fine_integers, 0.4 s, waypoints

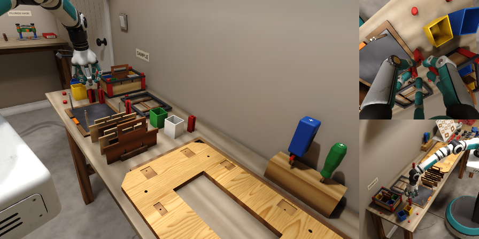R 568 579 122, 13 9 -99, 99 -10 12, 37, tips 0 -27 146, 25 -8 146, 15 22 146, -16 21 147, -25 -8 146. Base. Camera 118 -327 484, 68 54 -51, 65 -76 7
56812,57935,12230,23033,20875,2425,3746,0,-2705,14645,2540,-844,14618,1532,2169,14611,-1582,2137,14668,-2544,-840,14601,0,0,0

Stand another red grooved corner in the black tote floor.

56445,58517,11188,20378,23229,2583,3741,0,-2763,14675,2524,-849,14622,1610,2225,14587,-1584,2124,14672,-2574,-860,14615,-2,0,0
